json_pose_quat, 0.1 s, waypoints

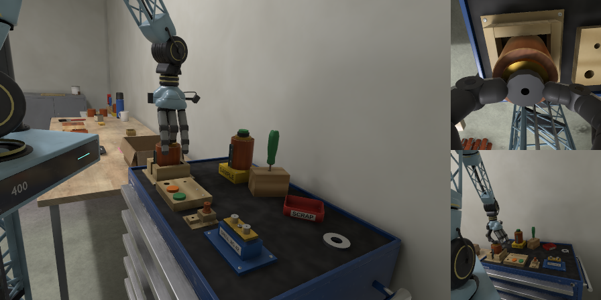R 340 354 123, 0 0 -100, 45 -89 0, 35, tips 0 -31 157, 30 94 176, 0 27 159, -30 96 176. Camera 556 -480 339, -3 96 -27, 100 5 7
{"arm": {"position": [0.340, 0.354, 0.123], "rotation": [0.000, -0.973, -0.231, 0.000], "gripper": 0.035, "thumb": [0.000, -0.031, 0.157], "index": [0.030, 0.094, 0.176], "middle": [0.000, 0.027, 0.159], "ring": [-0.030, 0.096, 0.176]}}

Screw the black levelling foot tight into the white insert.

{"arm": {"rotation": [0.000, -0.999, -0.046, 0.000], "gripper": 0.020, "thumb": [0.000, -0.024, 0.155], "middle": [0.000, 0.017, 0.155], "ring": [-0.030, 0.095, 0.176]}}
